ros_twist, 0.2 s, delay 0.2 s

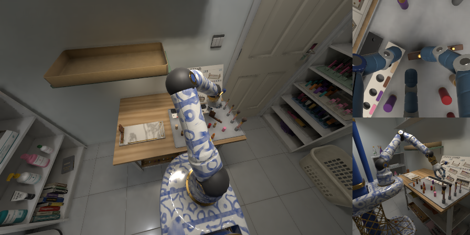R 527 -248 124, 29 -36 -89, -95 1 -31, 28, tips 0 -23 146, 19 11 146, -19 11 146. Base. Head -11 54. Camera 13 137 771, 58 -12 -80, -20 -98 0

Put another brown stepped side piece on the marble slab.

twist: {linear: {x: 0.006, y: -0.002, z: -0.007}, angular: {x: -0.16, y: 0.46, z: 1.03}}
gripper: {position: 0.029}
thumb: {thumb_x: 0.000, thumb_y: 0.000, thumb_z: 0.000}
index: {index_x: 0.000, index_y: 0.000, index_z: 0.000}
middle: {middle_x: 0.000, middle_y: 0.000, middle_z: 0.000}
cmd_vel: {linear: {x: 0.000, y: 0.000}, angular: {z: 0.00}}
head: {pan: 0.00, tilt: 0.00}
